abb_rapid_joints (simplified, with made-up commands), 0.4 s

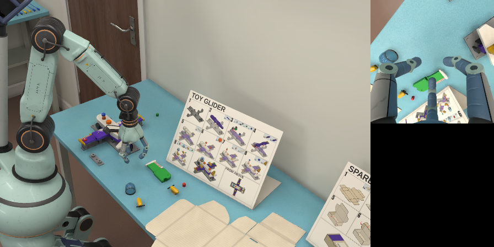R joints 36 -1 132 10 41 -64, 249 -185 76, 0 0 -100, 93 36 0, 49, tips 0 -32 147, 29 16 146, -28 16 146. Torso joints 157. Base. Camera -530 -1516 1300, 50 65 -57, 79 -61 0
MoveAbsJ [36.2,-1.0,131.9,10.2,40.6,-64.5], v10, fine, tool0;
g_MoveTo 49.0;
Set_thumb [0.0,-32.4,146.6];
Set_index [28.6,16.0,146.3];
Set_middle [-28.1,16.1,146.4];
Set_torso [157.3];
Set_base [0.0,0.0,0.0];

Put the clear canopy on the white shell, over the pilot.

MoveAbsJ [36.2,-1.0,131.9,10.3,40.6,-64.6], v200, fine, tool0;
g_MoveTo 49.1;
Set_thumb [0.0,-32.5,146.6];
Set_index [28.8,15.9,146.3];
Set_middle [-28.2,16.0,146.3];
Set_base [-37.7,-45.7,-0.2];
